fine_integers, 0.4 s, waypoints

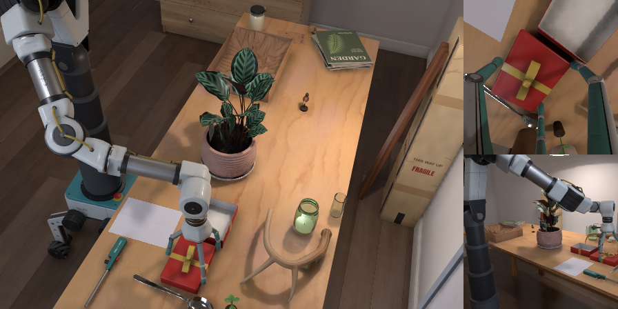R 593 -493 32, 3 -3 -100, 100 -4 3, 150, tips 0 -97 199, 67 40 205, -59 35 206. Base. Camera 811 -1207 1270, -13 68 -72, 97 23 4
59270,-49311,3232,22370,21480,63,14980,0,-9670,19860,6723,4030,20485,-5902,3540,20640,0,0,0

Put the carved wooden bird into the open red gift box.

56718,-47077,9819,23136,21098,1382,17232,0,-9714,19961,7985,4609,20110,-7855,4546,20171,-2,-2,0
